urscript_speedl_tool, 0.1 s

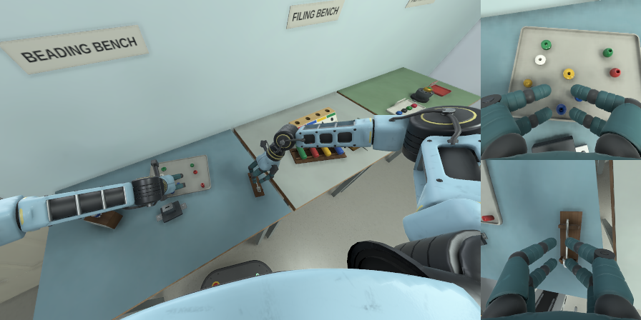R 68 558 341, -35 93 -9, 90 36 23, 11, tips 19 -14 131, 19 14 131, -19 14 131, -19 -14 131. L -288 576 320, -17 82 55, 96 0 29, 23, tips 19 19 109, 19 -20 109, -19 -20 109, -19 19 109. Base. Camera 616, 0 79 61, 100 0 0

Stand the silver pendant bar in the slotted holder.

speedl(in_tool([0.000, 0.000, 0.000, 0.00, 0.00, 0.00]), a=5) # right
rq_move(229) # right
set_thumb([0.000, 0.000, 0.000]) # right
set_index([0.000, 0.000, 0.000]) # right
set_middle([0.000, 0.000, 0.000]) # right
set_ring([0.000, 0.000, 0.000]) # right
speedl(in_tool([-0.040, 0.009, 0.052, 0.00, 0.00, 0.00]), a=5) # left
rq_move(204) # left
set_thumb([0.000, 0.000, 0.000]) # left
set_index([0.000, 0.000, 0.000]) # left
set_middle([0.000, 0.000, 0.000]) # left
set_ring([0.000, 0.000, 0.000]) # left
set_base([0.000, 0.000, 0.00])
